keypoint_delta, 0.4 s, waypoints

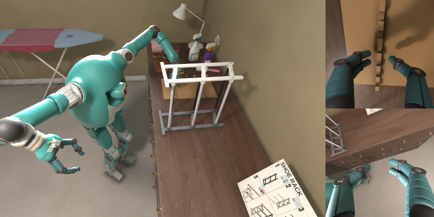R -283 656 357, 58 81 4, -11 13 -98, 42, tips 0 -30 146, 12 29 146, -12 29 146. L 140 1058 1283, -2 99 13, 99 1 10, 40, tips 0 29 145, 12 -28 146, -12 -28 146. Base. Camera 1105, 3 72 69, 100 -4 0

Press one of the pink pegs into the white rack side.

R500500500501500504500501495t500500500i500500500m500500500 L522473483503486546512492548t500500500i500500500m500500500
